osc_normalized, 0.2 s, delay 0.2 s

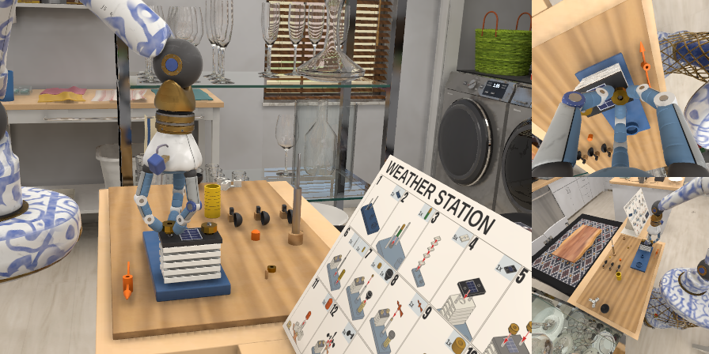R 377 -228 1008, -6 -1 -100, -61 79 3, 21, tips 0 -19 147, 16 9 146, -16 9 146. Base. Camera 281 -1132 1336, 26 93 -27, 96 -26 3

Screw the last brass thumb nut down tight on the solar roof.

[0.000, 0.000, 0.000, 0.000, 0.000, 0.000, 0.93, 0.000, 0.025, -0.018, -0.034, -0.014, -0.024, 0.036, -0.018, -0.018, 0.000, 0.000, 0.000]
